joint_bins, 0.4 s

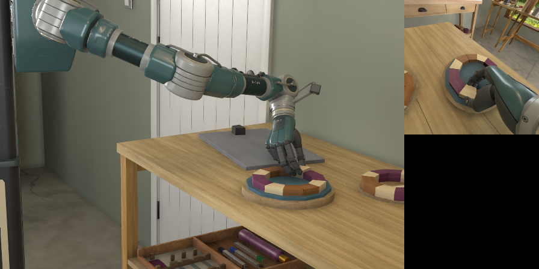R joints 66 30 -76 55 42 -104 170, 635 -339 49, 34 -25 -91, -73 -68 -9, 27, tips 15 25 124, 24 67 125, 7 67 125, -10 42 56, -22 42 51. Torso joints 798. Base. Camera -103 -1838 565, 29 92 -25, 95 -30 2

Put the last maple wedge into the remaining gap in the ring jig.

131 113 122 104 124 125 119 33 128 128 128 128 128 128 128 128 128 128 128 128 128 128 128 128 128 128 128
